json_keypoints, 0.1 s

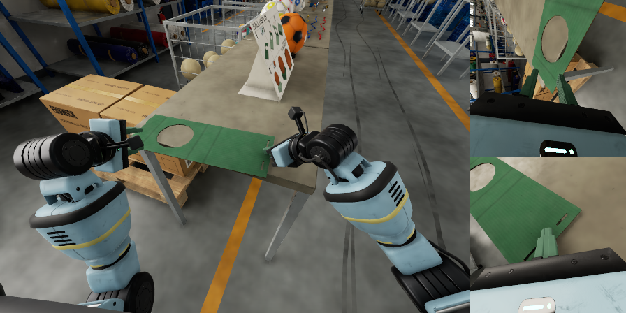R 612 -52 818, 56 49 -67, 66 -75 0, 0. L 560 311 877, 83 0 -56, -56 2 -83, 38. Base. Camera 224 8 1204, 67 7 -73, 11 -99 0
{"right": {"points": [545.7, -110.7, 898.7, 605.7, -44.3, 818.2, 619.0, -59.3, 818.2]}, "left": {"points": [460.5, 311.1, 944.0, 544.2, 311.6, 853.3, 576.4, 310.4, 901.3]}, "base": [0.0, 0.0, 0.000]}

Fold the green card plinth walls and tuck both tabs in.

{"right": {"points": [545.8, -110.7, 898.7, 605.9, -44.3, 818.2, 619.2, -59.3, 818.2]}, "left": {"points": [452.7, 318.0, 916.7, 541.2, 323.5, 825.2, 579.2, 323.0, 902.0]}}
